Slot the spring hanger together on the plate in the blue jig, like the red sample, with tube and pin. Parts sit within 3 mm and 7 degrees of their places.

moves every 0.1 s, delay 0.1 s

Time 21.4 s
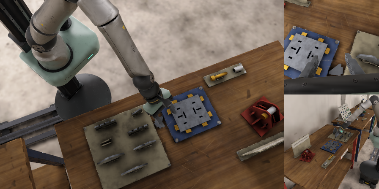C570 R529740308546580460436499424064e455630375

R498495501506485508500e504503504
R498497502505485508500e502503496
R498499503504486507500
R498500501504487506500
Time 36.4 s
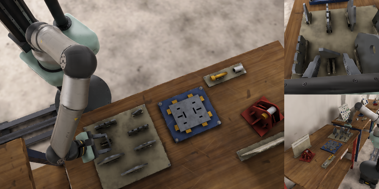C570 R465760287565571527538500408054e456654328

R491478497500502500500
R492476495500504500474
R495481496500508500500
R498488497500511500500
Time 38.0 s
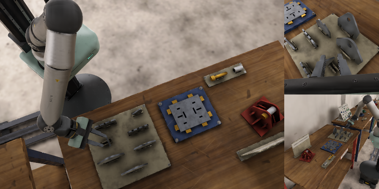C570 R463741286568571481473500404028e449633350

R502497504499512500500
R501498503500509500500
R501499502500507500500
R502498502500507500500
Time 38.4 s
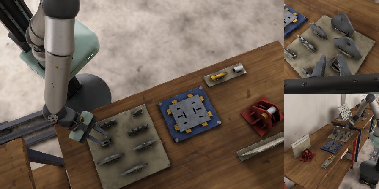C570 R464740287564571470457500410028e447629358

R503498502500510500500
R502498503500513500500
R502498504500516500500
R501499504500518500500
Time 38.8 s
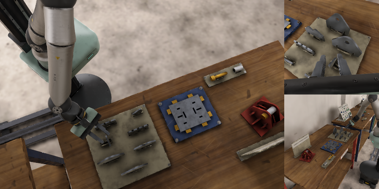C570 R465739289558571459442500418028e446626364

R501500504500518500500
R501501503499518500500
R500503503499518500500
R500505502500517500500e519509523
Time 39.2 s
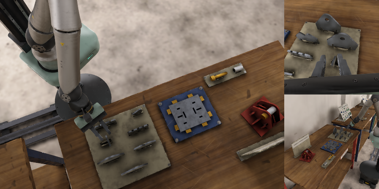C570 R465740290544571444422500438028e446624374

R499505501500516500500e521511521
R499506500500514500500e519511517
R499505500500511500500e515509512
R499504500500507500500e510507508
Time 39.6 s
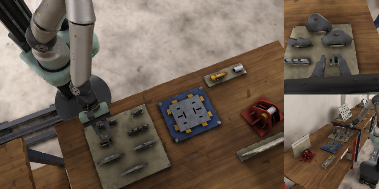C570 R465742291530571436409500457028e454629382

R500502500500503500500e505504504
Re501501502
hold
hold
R501508497
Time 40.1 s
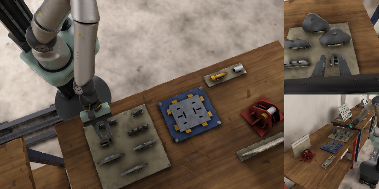C570 R465743291527571435408500462028e457630385

R502516493
R503520491
R503521492499500500500
R503519493
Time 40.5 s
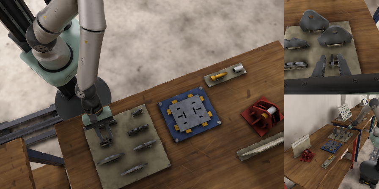C570 R466749288527571435408500462028e464636381

R502515494
R500508497
hold
hold
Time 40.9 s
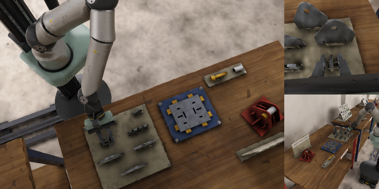C570 R466755286527570434408500462028e471644378

R500500500500500500472
hold
hold
hold
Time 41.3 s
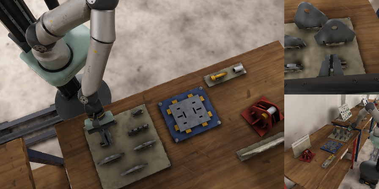C570 R466755286527570434408500462006e471644378

hold
hold
R500493500
R500486500
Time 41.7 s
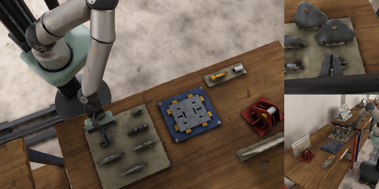C570 R466755286527570434408500462006e471644378

R500485500500499500500
R503485501500496500500
R510481504500493500500
R518477506500490500500
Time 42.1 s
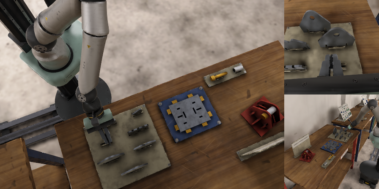C570 R468748286530570435409500458006e465637379

R525482508500487500500
R528489509500484500500e480486496
R533495512500483500500e487491494
R538498514500483500500e495496495
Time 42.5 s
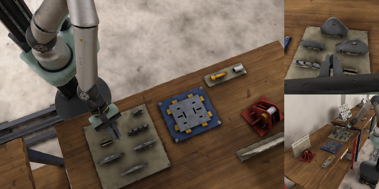C570 R479741290543570443420500439006e455629380

R545500516500482500500e502501497
R547501517501482500500e505504498
R548502518501482500500e506505497
R549502519500482499500
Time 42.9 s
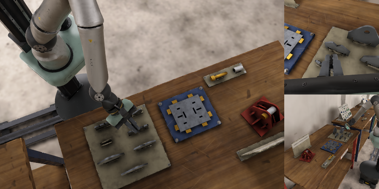C570 R499741298556571457440500420006e455629379

R549502519500482499500
R548501518500482500500
R547501518500482500500
R547501518500482500500
